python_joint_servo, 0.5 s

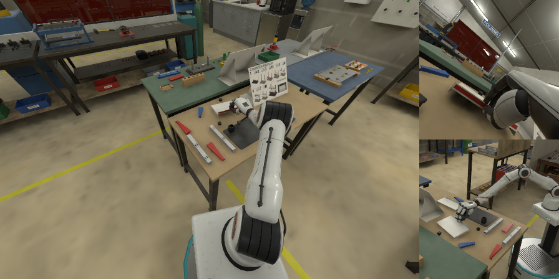R joints 27 59 77 -44 -55 52, 882 -215 46, 62 14 -77, 75 16 64, 0, tips 22 60 173, 32 80 178, 9 79 177, -14 61 80, -31 59 72. Torso joints 493. Base. Head -11 49. Camera 20 139 756, 64 -13 -76, -20 -98 0
arm.servo_j([0.478, 1.025, 1.350, -0.770, -0.952, 0.913])
arm.gripper.move(0.000)
arm.move_thumb(0.022, 0.060, 0.173)
arm.move_index(0.032, 0.080, 0.178)
arm.move_middle(0.009, 0.079, 0.177)
arm.move_ring(-0.014, 0.061, 0.080)
arm.move_little(-0.031, 0.059, 0.072)
torso.move(0.493)
base.move(0.000, 0.000, 0.000)
head.move(-0.198, 0.860)

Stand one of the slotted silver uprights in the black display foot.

arm.servo_j([0.419, 0.965, 1.473, -0.506, -0.922, 0.718])
arm.move_thumb(0.025, 0.083, 0.163)
arm.move_index(0.030, 0.063, 0.170)
arm.move_middle(0.008, 0.062, 0.168)
arm.move_ring(-0.014, 0.061, 0.079)
